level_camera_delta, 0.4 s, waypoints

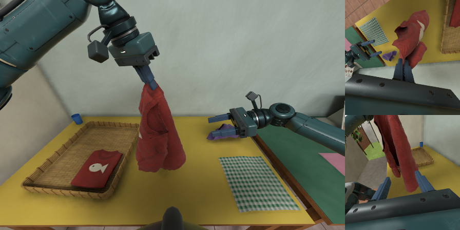R 151 283 330, -95 31 8, 9 0 100, 66. L -62 124 329, 31 93 21, -82 15 56, 2. Base. Head 0 35. Camera 610, 0 57 82, 100 0 0

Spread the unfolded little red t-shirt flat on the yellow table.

R500500500 L500500500507519505498 B500500500 E500500
